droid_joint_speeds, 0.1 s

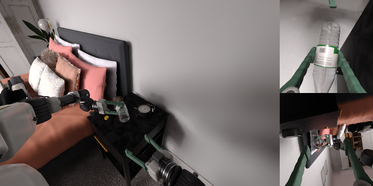R joints 52 -2 -40 103 -44 -32 22, 494 223 120, 25 92 -31, -97 26 0, 100. L joints 79 56 -50 47 -63 75 96, 635 448 118, 39 -92 1, -1 -1 -100, 57. Torso joints 223. Camera 256 50 626, 67 46 -58, 57 -82 0

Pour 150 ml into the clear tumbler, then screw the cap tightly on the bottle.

[0.00, 0.00, 0.00, 0.00, 0.00, 0.00, 0.00, 0.19, 0.00, 0.02, 0.02, 0.04, 0.02, -0.12, -0.06, 0.55, 0.000]
